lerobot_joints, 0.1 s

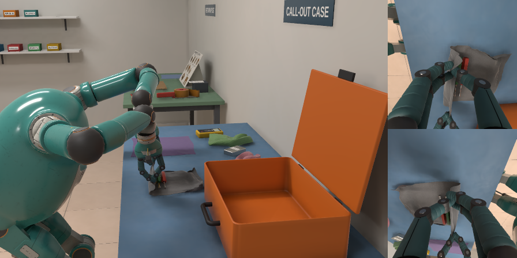R joints 88 96 -45 136 -78 77 64, 397 -225 867, 10 21 -97, -99 0 -10, 0, tips 0 -3 145, 12 -4 144, -12 5 147. L joints 136 36 -85 109 -80 80 103, 399 -60 871, 11 0 -99, 99 1 11, 0, tips 0 6 146, 12 -5 147, -12 -5 148. Torso joints 343. Base. Camera 346 -1591 1419, 13 95 -27, 99 -14 -1
{"right_j1.pos": 87.5, "right_j2.pos": 96.0, "right_j3.pos": -45.1, "right_j4.pos": 135.8, "right_j5.pos": -77.6, "right_j6.pos": 77.2, "right_j7.pos": 64.0, "right_grip.pos": 0, "right_thumb_x.pos": 0.0, "right_thumb_y.pos": -2.7, "right_thumb_z.pos": 144.6, "right_index_x.pos": 11.5, "right_index_y.pos": -3.7, "right_index_z.pos": 144.0, "right_middle_x.pos": -11.5, "right_middle_y.pos": 4.5, "right_middle_z.pos": 147.2, "left_j1.pos": 136.3, "left_j2.pos": 35.6, "left_j3.pos": -85.2, "left_j4.pos": 109.4, "left_j5.pos": -80.0, "left_j6.pos": 80.3, "left_j7.pos": 102.7, "left_grip.pos": 0, "left_thumb_x.pos": 0.0, "left_thumb_y.pos": 5.8, "left_thumb_z.pos": 146.5, "left_index_x.pos": 11.5, "left_index_y.pos": -5.3, "left_index_z.pos": 147.5, "left_middle_x.pos": -11.5, "left_middle_y.pos": -4.6, "left_middle_z.pos": 147.7, "t1.pos": 343.5, "forward.pos": 0.0, "left.pos": 0.0, "turn_left.pos": 0.0}

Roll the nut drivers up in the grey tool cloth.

{"right_j1.pos": 87.5, "right_j2.pos": 95.9, "right_j3.pos": -45.1, "right_j4.pos": 135.7, "right_j5.pos": -77.6, "right_j6.pos": 77.3, "right_j7.pos": 64.0, "right_grip.pos": 0, "right_thumb_x.pos": 0.0, "right_thumb_y.pos": 20.7, "right_thumb_z.pos": 129.6, "right_index_x.pos": 11.5, "right_index_y.pos": -17.1, "right_index_z.pos": 135.6, "right_middle_x.pos": -11.5, "right_middle_y.pos": -17.6, "right_middle_z.pos": 135.2, "left_j1.pos": 136.3, "left_j2.pos": 35.6, "left_j3.pos": -85.2, "left_j4.pos": 109.5, "left_j5.pos": -80.0, "left_j6.pos": 80.3, "left_j7.pos": 102.7, "left_grip.pos": 0, "left_thumb_x.pos": 0.0, "left_thumb_y.pos": -18.3, "left_thumb_z.pos": 132.7, "left_index_x.pos": 11.5, "left_index_y.pos": 13.4, "left_index_z.pos": 137.7, "left_middle_x.pos": -11.5, "left_middle_y.pos": 14.8, "left_middle_z.pos": 137.1, "t1.pos": 343.5, "forward.pos": 0.0, "left.pos": 0.0, "turn_left.pos": 0.0}
